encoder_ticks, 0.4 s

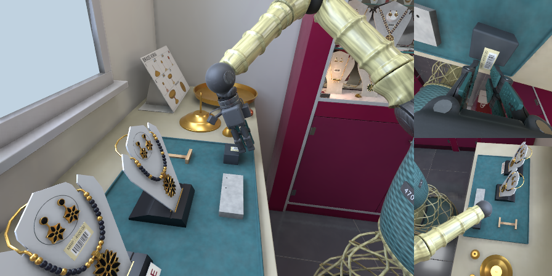R joints 136 38 37 115 -43 -77 46, 567 -209 71, -42 0 -91, -1 -100 0, 25. Torso joints 495. Base. Camera 624 441 457, 9 -86 -50, -99 -13 4
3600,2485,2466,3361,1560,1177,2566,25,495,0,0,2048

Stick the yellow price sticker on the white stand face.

3624,2499,2473,3361,1586,1201,2593,23,495,0,0,2048
